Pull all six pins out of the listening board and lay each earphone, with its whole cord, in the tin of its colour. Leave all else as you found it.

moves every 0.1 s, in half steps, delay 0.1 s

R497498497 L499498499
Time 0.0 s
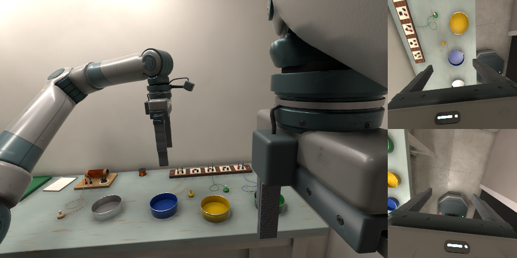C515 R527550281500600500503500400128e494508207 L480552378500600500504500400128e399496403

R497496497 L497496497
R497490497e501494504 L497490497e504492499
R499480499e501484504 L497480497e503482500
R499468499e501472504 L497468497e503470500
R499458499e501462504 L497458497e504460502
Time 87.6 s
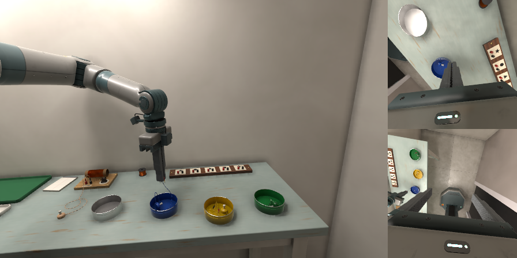C515 R527475281500600500503500400128e493433206 L472580385499600501533500594003e401485421

L480530445
L489528451
L500526457e541504498
L518524463
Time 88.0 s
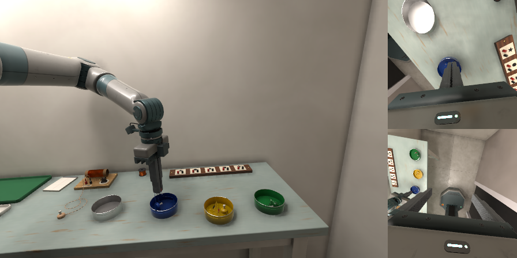C515 R527475281500600500503500400128e493433206 L470585377499600501533500594003e405486420

L530520471
L538520479
L538520485
hold
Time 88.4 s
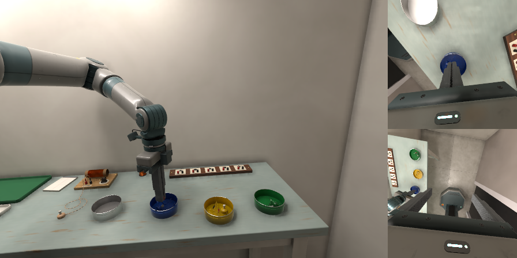C515 R527475281500600500503500400128e493433206 L474589373499600500533500594003e414487419

L514506495
hold
hold
L499498499
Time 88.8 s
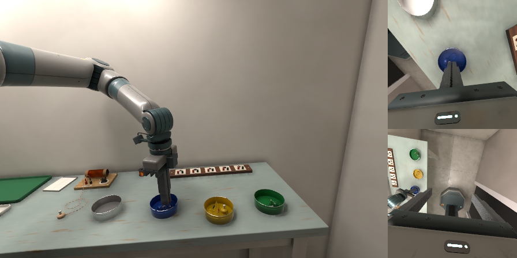C515 R527475281500600500503500400128e493433206 L477591372499600500533500594003e416487419

hold
hold
hold
hold
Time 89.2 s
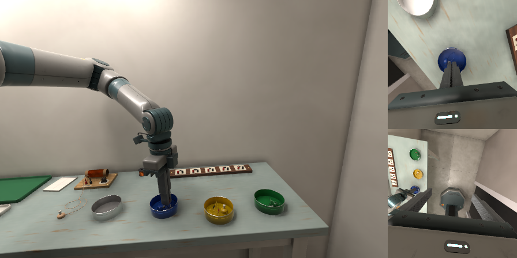C515 R527475281500600500503500400128e493433206 L477591372499600500533500594003e416487419

L497498500
hold
hold
hold
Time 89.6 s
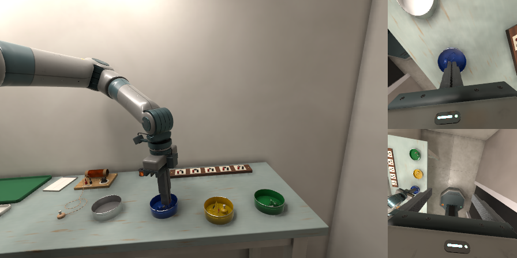C515 R527475281500600500503500400128e493433206 L477591373499600500533500594003e416487419

hold
L499496499500500500511
hold
hold
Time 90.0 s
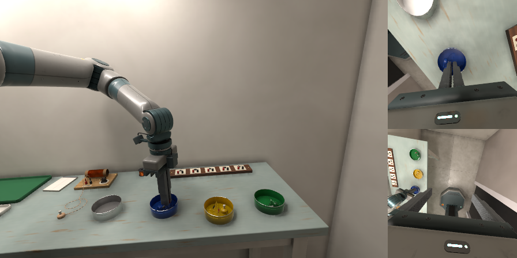C515 R527475281500600500503500400128e493433206 L477591373499600500533500594014e416487419

L499484499
L499464499
L497438497
L499416496500500500540
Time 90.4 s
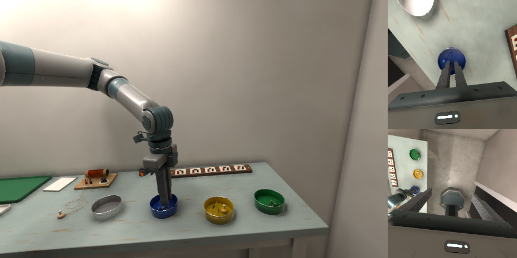C515 R527475281500600500503500400128e493433206 L477588373499600500533500594014e414486419

L498402491500500500540
L499392487500500500540
L498384483500500500540
L498378477500500500540
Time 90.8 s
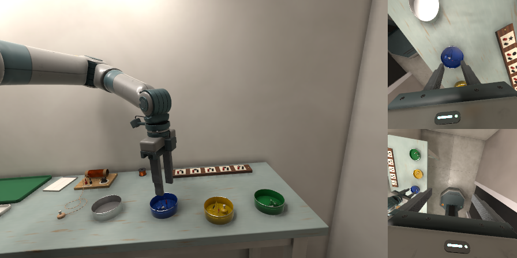C515 R527475281500600500503500400128e493433206 L477573372500600500533500594054e411483420

L499386474500500500540
L497404476500500500540
L497434481501500501540
L498464489501500501534
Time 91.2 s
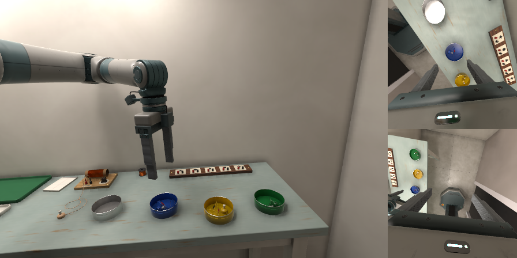C515 R527475281500600500503500400128e493433206 L477556368501600500533500594109e410481420

hold
hold
hold
hold
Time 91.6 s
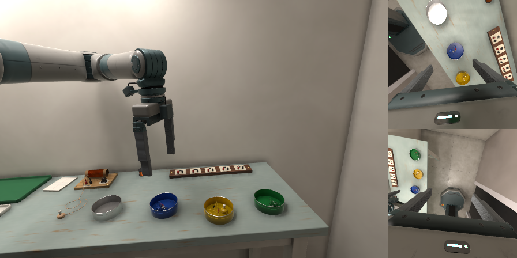C515 R527475281500600500503500400128e493433206 L477554367500600501533500594128e411480420

hold
hold
hold
hold
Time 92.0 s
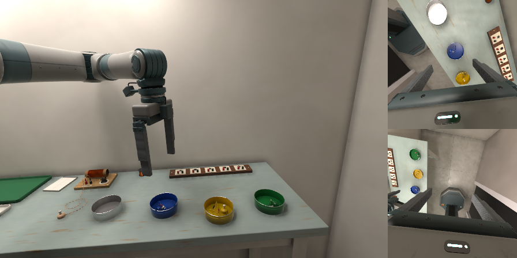C515 R527475281500600500503500400128e493433206 L477554367500600501533500594128e411480420

hold
hold
hold
hold
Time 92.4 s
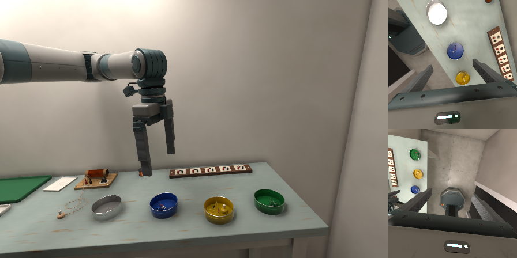C515 R527475281500600500503500400128e493433206 L477554367500600501533500594128e411480420

hold
hold
hold
hold
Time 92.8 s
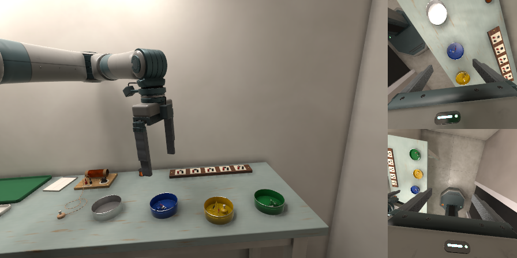C515 R527475281500600500503500400128e493433206 L477554367500600501533500594128e411480420

hold
hold
hold
hold
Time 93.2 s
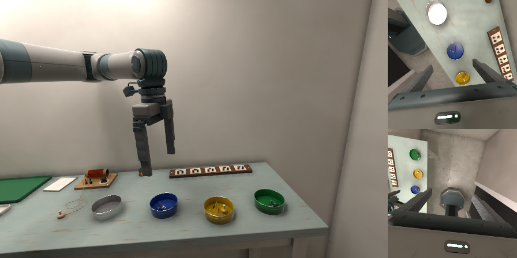C515 R527475281500600500503500400128e493433206 L477554367500600501533500594128e411480420

hold
hold
L497520500500500500460
L494546503500500500460
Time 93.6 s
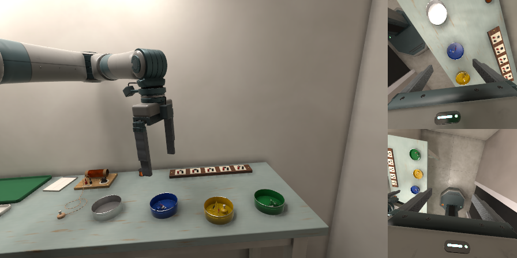C515 R527475281500600500503500400128e493433206 L477554367500600501533500594125e411481420

L491586505500500500460
L490614507500500500460e506518500
L488630508499500499460e511520498
L488628508499500499460e517520495
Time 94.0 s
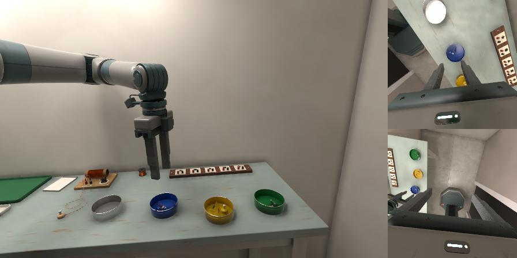C515 R527475281500600500503500400128e493433206 L477567368499600500533500594033e412483420

L488608505499500499477
L491586502
L493568501
L496556498
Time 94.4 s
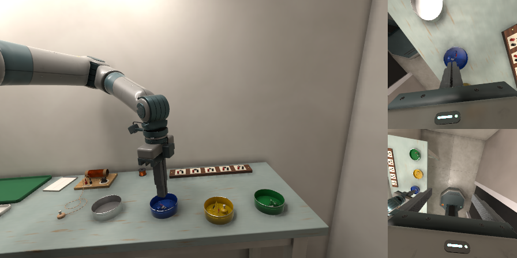C515 R527475281500600500503500400128e493433206 L475584370499600500533501594003e414486419

L496538498
L499516499
L499486499
L499458499
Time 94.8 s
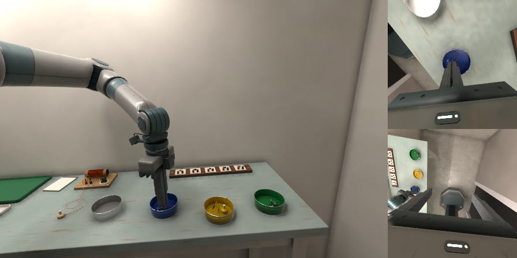C515 R527475281500600500503500400128e493433206 L475591370500600500533500594003e415487419

L500430497
L499410496500500500540
L498398491500502500540
L498390489500502500540
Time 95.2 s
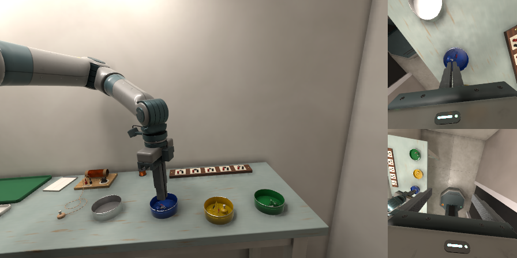C515 R527475281500600500503500400128e493433206 L475580370500600500533500594033e412485420

L498382480500500500540
L499378474501500501540
L499390474501500501540
L497412479501500501530
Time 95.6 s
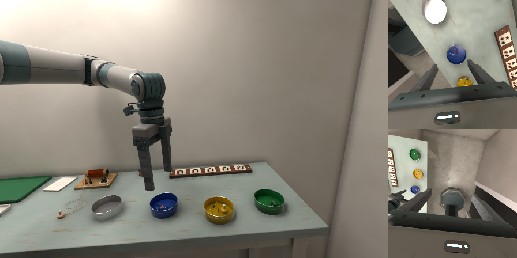C515 R527475281500600500503500400128e493433206 L475562367500600500533500594113e410482420

L498444486
hold
hold
hold
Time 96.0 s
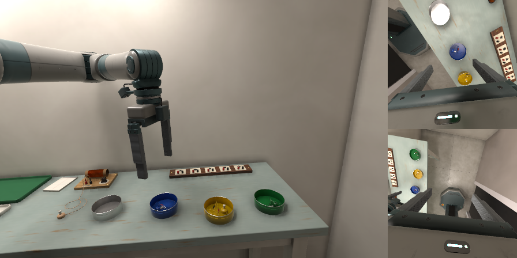C515 R527475281500600500503500400128e493433206 L475553365500600500533500594128e411481420

hold
hold
hold
hold
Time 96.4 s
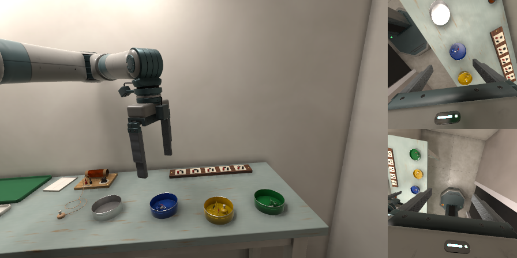C515 R527475281500600500503500400128e493433206 L475553365500600500533500594128e411481420

hold
hold
hold
hold
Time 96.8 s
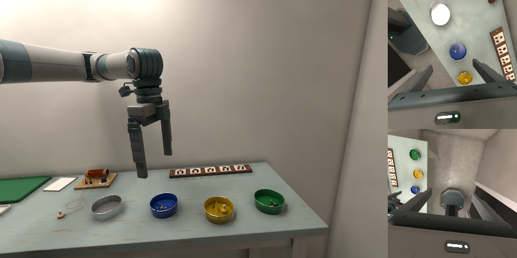C515 R527475281500600500503500400128e493433206 L475553365500600500533500594128e411481420

hold
hold
hold
hold
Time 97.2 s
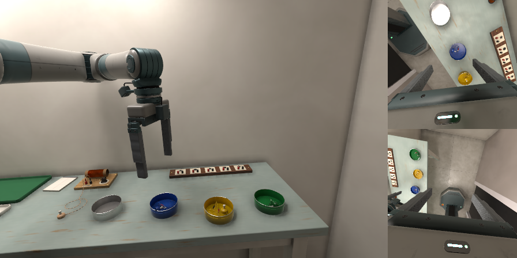C515 R527475281500600500503500400128e493433206 L475553365500600500533500594128e411481420

hold
hold
hold
hold
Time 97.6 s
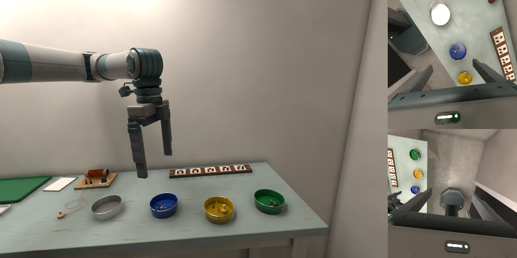C515 R527475281500600500503500400128e493433206 L475553365500600500533500594128e411481420

done
